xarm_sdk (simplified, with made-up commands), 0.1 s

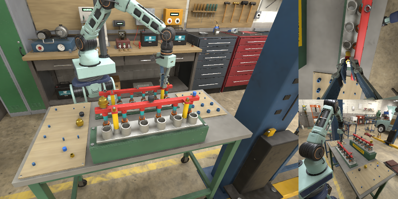R 506 322 152, -1 0 -100, -99 -15 1, 12. Base. Camera 1176 -174 567, -72 43 -54, 50 87 3
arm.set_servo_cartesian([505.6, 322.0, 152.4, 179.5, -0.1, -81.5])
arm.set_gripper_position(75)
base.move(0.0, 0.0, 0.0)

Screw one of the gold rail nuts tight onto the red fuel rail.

arm.set_servo_cartesian([506.8, 320.8, 152.4, 180.0, -0.7, -101.3])
arm.set_gripper_position(45)
base.move(0.0, 0.1, 0.0)
